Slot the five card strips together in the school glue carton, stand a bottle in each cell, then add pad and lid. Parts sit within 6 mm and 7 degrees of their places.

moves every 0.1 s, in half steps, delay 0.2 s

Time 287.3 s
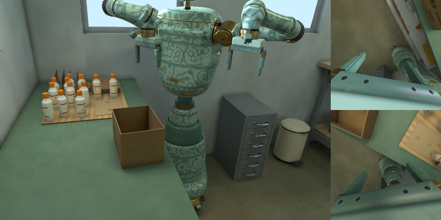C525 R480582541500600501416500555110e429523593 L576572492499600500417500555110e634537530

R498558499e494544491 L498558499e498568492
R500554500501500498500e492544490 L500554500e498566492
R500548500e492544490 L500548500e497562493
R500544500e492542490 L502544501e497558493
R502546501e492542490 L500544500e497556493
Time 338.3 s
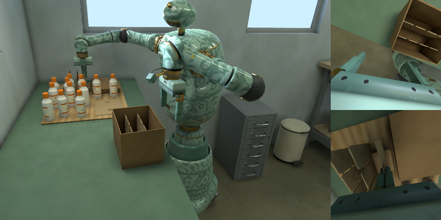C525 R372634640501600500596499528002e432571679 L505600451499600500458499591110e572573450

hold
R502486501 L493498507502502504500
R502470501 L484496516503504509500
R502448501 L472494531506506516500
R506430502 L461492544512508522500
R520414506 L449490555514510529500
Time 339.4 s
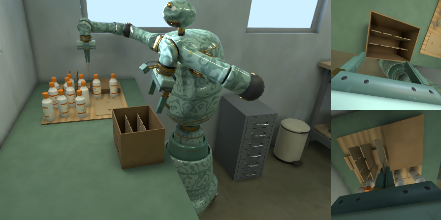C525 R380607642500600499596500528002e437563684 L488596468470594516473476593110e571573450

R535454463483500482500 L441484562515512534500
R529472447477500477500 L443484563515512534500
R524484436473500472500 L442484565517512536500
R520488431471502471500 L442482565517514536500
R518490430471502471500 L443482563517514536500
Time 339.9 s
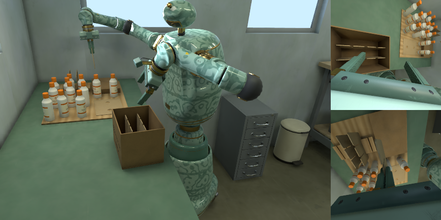C525 R389593634514598486595490529002e438558684 L473593484447578533494458590110e569572449

R520490431470500473500 L444482561518512534491
R520490431470500473500 L446480562518512534500
R518488430471500471500 L446480565517512536477e467494492
R517488432471502471500 L451482566517512536500e467492492
R520488431470502473500 L456480565517512536486e463500494
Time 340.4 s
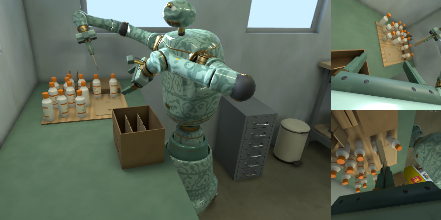C525 R394590616538585463591473533002e432561677 L458588500432554550518447583088e563572448

R519488433470502473500 L464480565515512534500
R517484432471502471500 L468480565515512534478
R517484432471500471500 L474480567516514533500
R516486434470500473500 L477480566516514533484
R516486434470502473500 L477482562515510532500
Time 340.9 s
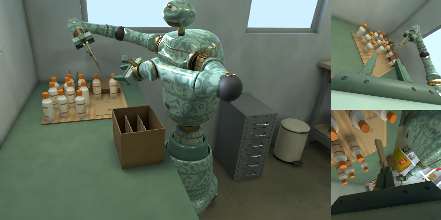C525 R399587598557560444582460540002e427566670 L447584517426524563544445572051e552573446

R516484436471502471500e488528478 L478486558514508526493
R516484436471502471500 L477490552509506518500
R515484435471502471500 L474494543506504509500
R514484437472502474500 L476496532502502504500
R513486441474502475500 L481500521
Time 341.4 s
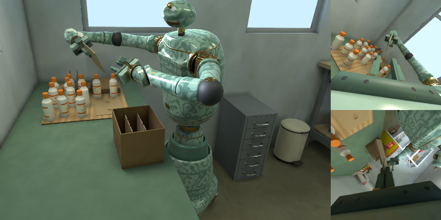C525 R403583581568528432571452552002e423574663 L441580532429501571561450562028e536577446

R520488446478502478500 L484498516
R524490451484500484500 L485498514500500500497
R526494462491500492500 L487500515
R525498471 L487500515
R522500478498502499500 L489500512
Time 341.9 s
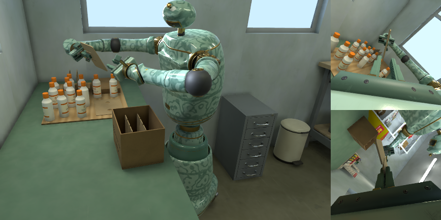C525 R407580566571501429562450561002e421583656 L435580538430500571562450561025e527570449

R520498482 L493498510
R517500485500500500500
R517498485 L499498502
R513498487
R510498492
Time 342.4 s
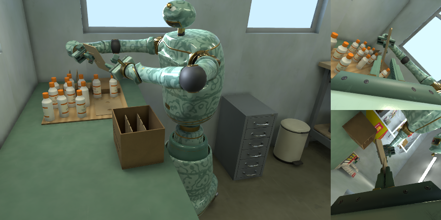C525 R412580561570500429562450561002e421585655 L433580540430500571562450561025e522567450

R506500494 L502500501
R504500498
hold
hold
hold
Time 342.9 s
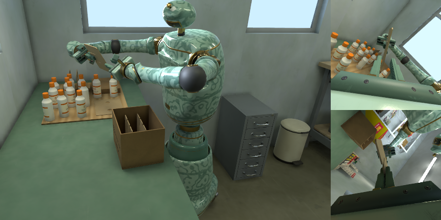C525 R414580559570500429561450561002e421585654 L433580540430500571562450561025e522567450

hold
hold
L502498501
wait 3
L494498506
L487496513499500502500
L477494520
L470494526
L468496526
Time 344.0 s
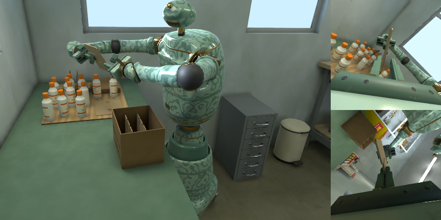C525 R414580559570500429562450561002e421585655 L431579542430500571562450561025e520566451

L473498525
L479498520
L488500514
L496500507
hold
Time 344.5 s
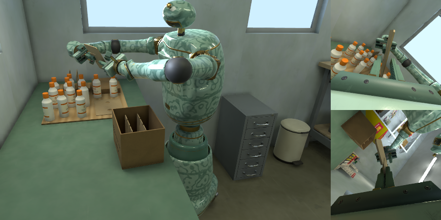C525 R414580559570500429562450561002e421585654 L424579548430500571562450561025e510562456

hold
L502498501500500500475
hold
hold
hold
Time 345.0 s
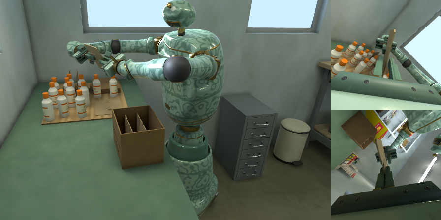C525 R414580559571500429561450561002e421585654 L424579549430500571562450561002e509561457

hold
hold
R502500501500500500520
hold
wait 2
R497498505e501490503
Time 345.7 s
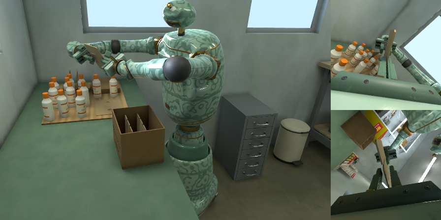C525 R414580559571500429561450561022e421585654 L424579549430500571562450561002e509561457

R488498514
R472498531502500501500 L506500494
R455502549504500505500 L513500487
R450508560510500509500 L522498474499500497500
R458514559516500516500 L528498459496498492500
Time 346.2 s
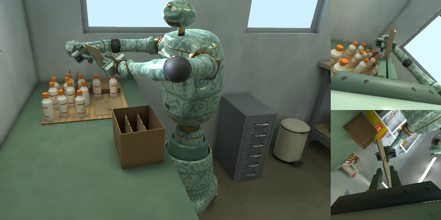C525 R408580565570502429562450560022e421583655 L425579547430500571562450561002e511562456

R464520557522500522500 L528502451491496484500
R466524557525500527500 L519504450487492477500
R465524559529498529500 L512504450483490472500
R464524560529498529500 L510504446481490468500
R464526560530498530500 L514504444482488466500
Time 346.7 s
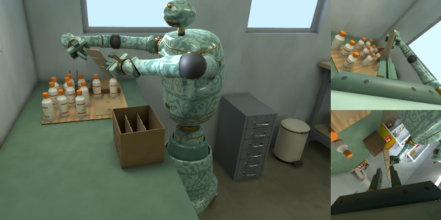C525 R399585579568525431571452552022e421578657 L430580537428514568553447567002e521557453

R464526560530500530500 L519504443482488466500
R464524560529500529500 L525504445482488466500
R460524562529498529500 L531504444482488466500e544454517
R461524561530498530500 L535502444481488468500e542474509
R461524561530498530500 L539504442479488467500e537488503
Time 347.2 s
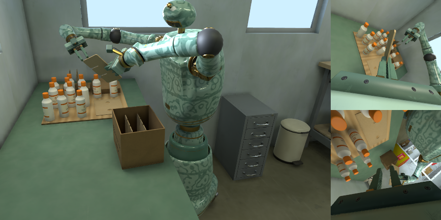C525 R389592594558557442582460541022e422569658 L435581522430544556530446579002e533539457

R463524562530500527500 L542504444480490465500e532494500
R461524565530500530500 L544502443482488466500e526500498
R459522564530498530500 L542502444482488466500e518502498
R459520564530498530500 L544502443480488465500e512504496
R459520564529500529500 L544502443480490465500e507504497
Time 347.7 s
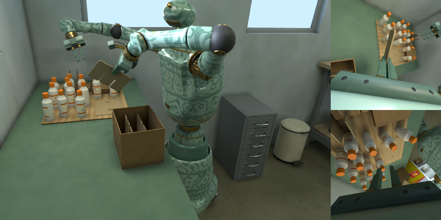C525 R377599612537585463591474532022e424561660 L447582506444573539504456590002e544536457

R459520564529500529500 L546502442482490466500e504504498
R460520562529500529500 L545500444482490466500e499504497
R460518562529500529500 L546498442479488467500e494502498
R464518557526500525500 L546500442479488467500e491502499
R469522549522498522500 L546500442480490465500e490500500
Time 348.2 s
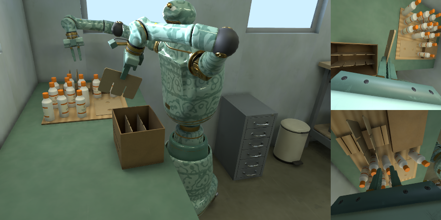C525 R368604627516597484595489528022e425559663 L457582493464590523486470594002e545538456

R477530535516498516500 L544498445482490466500e487498501
R485538522510500509500 L543496447484490467500e488494504
R495536511506500506500 L539498454485490473500e489498502
R499530504 L532502464487492477500e488502499
R500524500 L521508476490496483500e489510495
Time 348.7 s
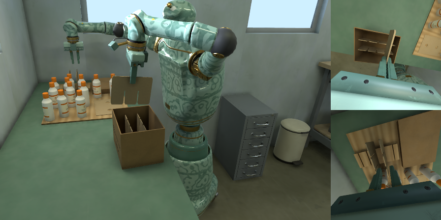C525 R361613637501600500596499528022e426562667 L470582477492600505470493595002e544538456

R501522498 L512520486494498491500e490520491
R502524501 L504528493e493524488
R502522501 L502526497e495522489
R502518501 L502518501500500500500e497520491
R502514501 L502512501
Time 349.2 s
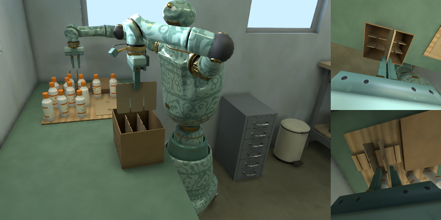C525 R361619637501600500596499528022e426565668 L473587473500600500468500595002e542543454

R500508500 L502508501
R500504500 L502504501
hold
hold
R500500500 L500508500
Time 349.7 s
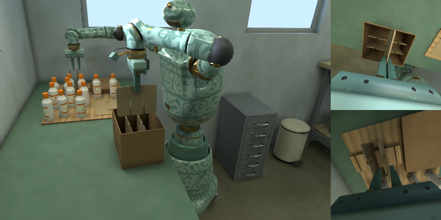C525 R361621637501600500596499528022e426566668 L473589474500600500468500595002e542545453

L499514502
L499518502
L499518502502500501500
L499514502
L500510500
L500508500
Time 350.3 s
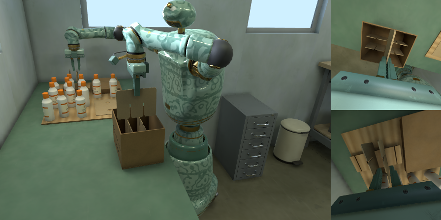C525 R361622637501600500596499528022e426566668 L472593474500600500468499595002e541547452

R502500501 L502506501
L502506501
L502506501
L502508501
L500508500
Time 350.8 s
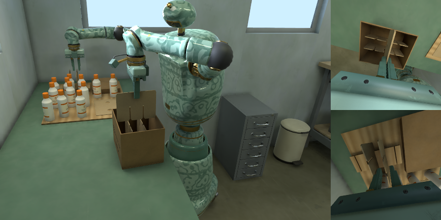C525 R361622637501600500596499528022e426566668 L472595474499600501468499595002e541548451

hold
L500502500
L502502501
L502504501
hold
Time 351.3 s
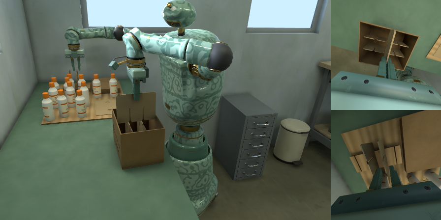C525 R361622637501600500596499528022e426566668 L472597474499600501468499595002e541549451

hold
hold
R502512501 L503508499
R502526501 L503518499
R502540501 L502522501
R500546500500502500500 L500520500
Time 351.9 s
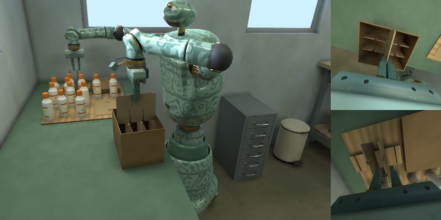C525 R361623637501600500596499528022e426567668 L472598474499600501468499595002e541549451

R502542501 L502518501
R503528499500500500478 L502516501
R503512499 L502522501
L500530500
L500542500
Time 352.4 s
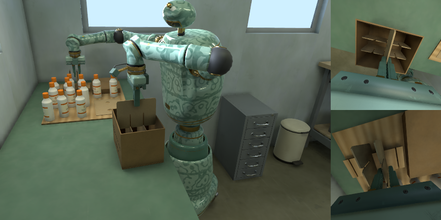C525 R361633637501600500596499527002e426571669 L472604474499600501468499595002e541552450

L500554500
L502560501
L502560501
L502558501
L502558501
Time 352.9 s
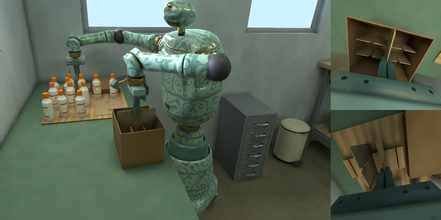C525 R361633637500600500596500528002e426571669 L472616474500600501468499595002e540557448

L500550500
L500538500
L500524500
L502514501
hold
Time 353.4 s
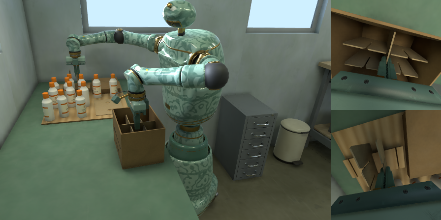C525 R361633637501600500596500528002e426571669 L472631474499600501468499595002e539564447

hold
hold
L500500500
hold
hold
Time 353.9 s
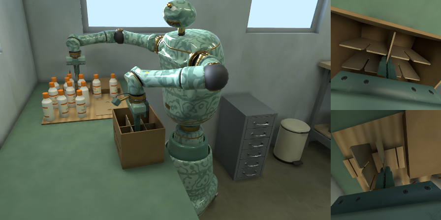C525 R361633637500600500596500528002e426571669 L472631474499600501468499595002e539564447

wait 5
R500502500 L500500500500500500514
R500490500
R502474501 L500498500
R502448501 L502486501
R504428501 L502472501
R512410503 L502446501
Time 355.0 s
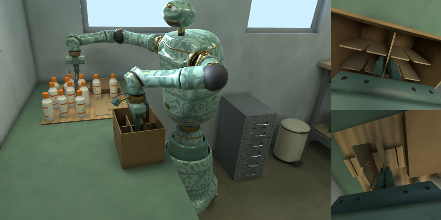C525 R361629637501600500596499528002e426569669 L472631474499600501468499595016e539564447

R518400505 L499422502
R524392507 L497418508502502504500
R528392505499500497500 L493430514506504509500
R532406492494500494500 L486450524510506517500
R533426479489500488500 L479468534513508523503
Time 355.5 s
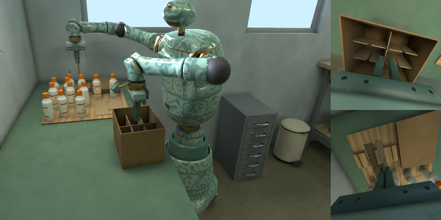C525 R364608638500600500596500528002e429560671 L472617474498600501468498595016e541559448

R536452461482500480500 L474478543516510530500
R535472449478502475500 L473478547516510533500
R536486440475502473500 L472476549518510534500
R535492437471500471500 L472476549520512535500
R536494435471500471500 L472476549520512535500
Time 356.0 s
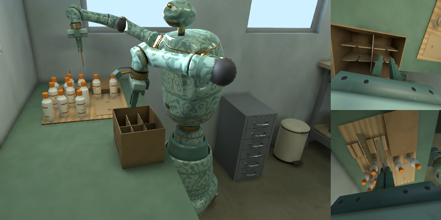C525 R373591631513598488596491528002e430552668 L466607484477596514478481596019e545560448

R535494434471500471500 L474474550520512535503
R535492434470500473500 L474472550520512535500
R535490434470500473500 L474472550519512537500
R535490437471502471500 L475474551519510537500
R535490437471502471500 L476472549520510535500
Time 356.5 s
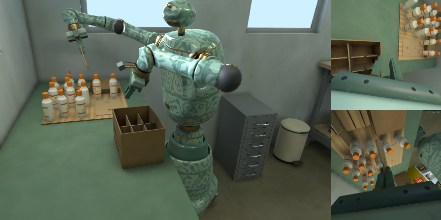C525 R382589614537586465591474532002e426556663 L459601496452581532496461592022e550565447

R533490437470500473500 L476472549520512535500e506510499
R533490437470500473500 L476470549520512535500
R533490437471502471500 L476470549520512535500
R533488437471502471500 L478470548520512535503
R533488437471502471500 L479470549519512537500
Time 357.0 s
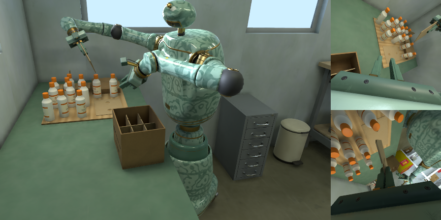C525 R391586597556562445583461540002e423564661 L452593509434557550520449584022e552568446

R531488439471502471500 L479470549519512537500
R530488441470502473500 L479470549520512535500
R530488441470500473500 L479470549520510535500
R529488442472500474500 L483472544518510531500
R528488444474502475500e498534489 L484476542515510527500
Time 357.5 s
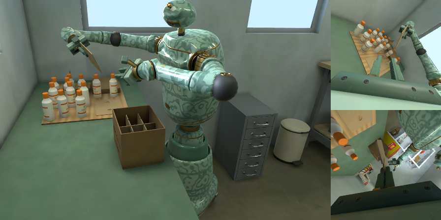C525 R399583581567531433572452550002e421575658 L446586521428525564545446571025e547573446

R530490448478502478500 L478482540513506521500e449504504
R531494454485502483500 L472488541509504516500e442462507
R529496464 L474492535
R525498474497500498500 L480498525
R522498478 L484500516
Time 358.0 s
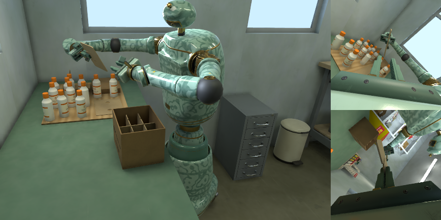C525 R407580567571502429562450560002e421584655 L440580532429501571561450562025e534574447

R520500482 L484500516
R517500485 L484500516
R516498487 L484500516
R513498487 L489498512
R511500491 L492498509
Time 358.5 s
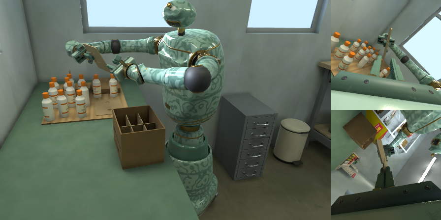C525 R412580561571500429561450561002e421585655 L435580538430500571561450561025e525566449

R506500494 L496500507
hold
hold
hold
hold
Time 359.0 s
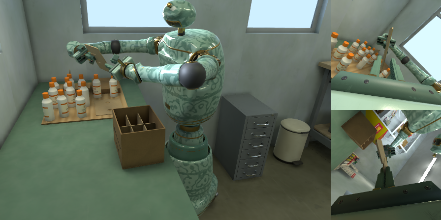C525 R414580559571500429561450561002e421585654 L433580540430500571561450561025e522564451

L494496506
L486494510501500503500
L479494517
L473496523502500501500
L472496524502500501500
L476498525
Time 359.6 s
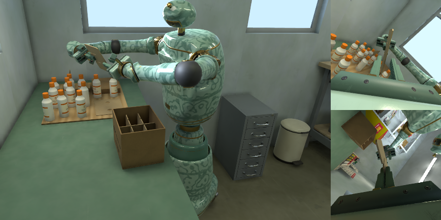C525 R414580559571500429561450561002e421585654 L430579543430499571562451561025e518564452

L483498518
R503498499 L489498512
hold
hold
hold
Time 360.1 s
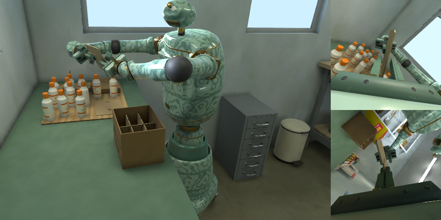C525 R414580559571500429561450561002e421585654 L424579547430498571562450560025e510561456

L502498501500500500475
hold
hold
hold
hold
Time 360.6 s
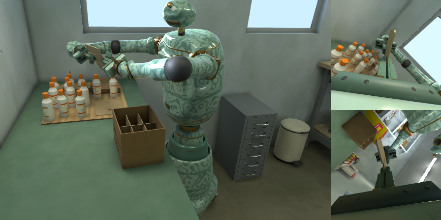C525 R414580559571500429561450561002e421585654 L424579547430498571562450560002e510561456

hold
R502500501500500500520
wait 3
R497498505
R487498515
R472500531 L505500496
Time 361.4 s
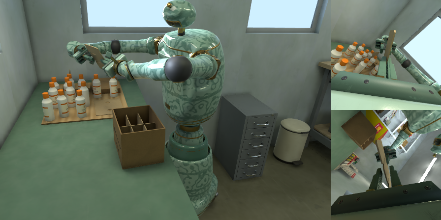C525 R414580559571500429561450561022e421586654 L424579547430498571562450560002e510561456

R455502549502500504500 L513500487
R448506556509500508500 L523500477498498496500
R452512557516500516500 L529500464496498492500
R456520555523500523500 L525500459493496486500
R457522553527498528500 L515504460488494478500
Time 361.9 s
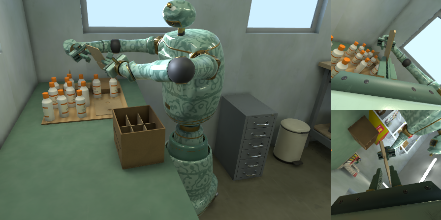C525 R405581568570504429563450560022e421584655 L427579545429500571561450561002e514561455

R456524555529498529500 L507504461483490472500
R456526557529498529500 L506506458481490468500
R456526557529500529500 L510504456482488466500
R455524556530500530500 L514504454482488466500
R454524558530498530500 L519504455481488468500
